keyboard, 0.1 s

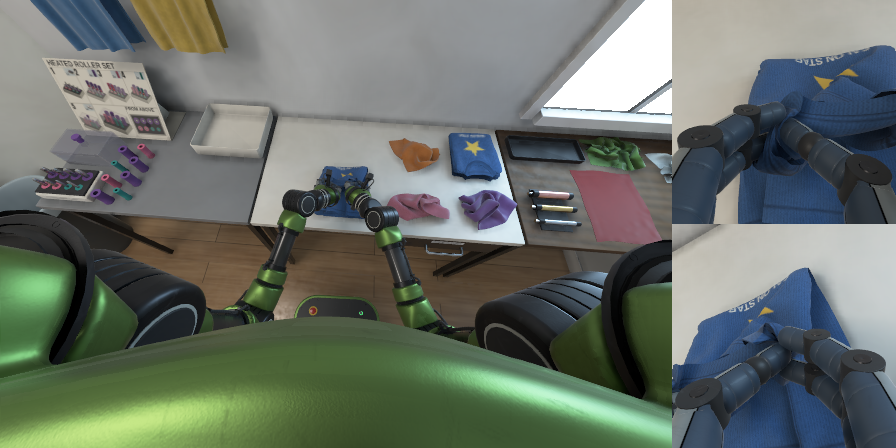R 77 705 472, 4 62 79, 93 27 -26, 0, tips 0 -4 144, 12 5 148, -12 2 144. L -26 706 477, 4 62 79, 98 14 -16, 0, tips 0 5 145, 12 -8 148, -12 -10 145. Base. Head 3 66. Camera 1600, 0 91 41, 100 0 0

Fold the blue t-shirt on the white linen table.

R> f8 s8 L> a1 f8 s9
